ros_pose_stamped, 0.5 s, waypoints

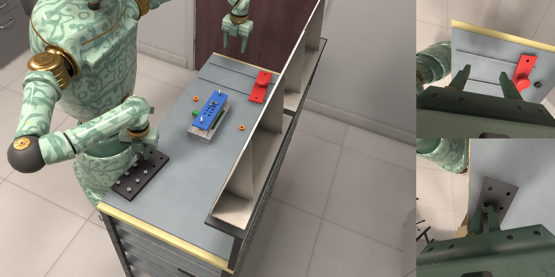R 407 -263 62, 0 0 -100, 93 36 0, 12. L 484 332 129, -1 -1 -100, 100 -1 -1, 65. Base. Camera 845 -808 984, -23 59 -77, 91 41 4
right_pose: {position: {x: 0.4065, y: -0.2626, z: 0.0615}, orientation: {x: -0.566, y: -0.824, z: 0.001, w: 0.001}}
right_gripper: {position: 0.0116}
left_pose: {position: {x: 0.4842, y: 0.3321, z: 0.1288}, orientation: {x: 0.711, y: 0.703, z: -0.005, w: 0.001}}
left_gripper: {position: 0.0654}
base: {forward: 0.0000, left: 0.0000, turn_left: 0.000}

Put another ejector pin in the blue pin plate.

right_pose: {position: {x: 0.4771, y: -0.1110, z: 0.1410}, orientation: {x: -0.475, y: -0.880, z: 0.001, w: 0.000}}
right_gripper: {position: 0.0088}
left_pose: {position: {x: 0.4843, y: 0.3323, z: 0.1288}, orientation: {x: 0.711, y: 0.704, z: -0.005, w: 0.001}}
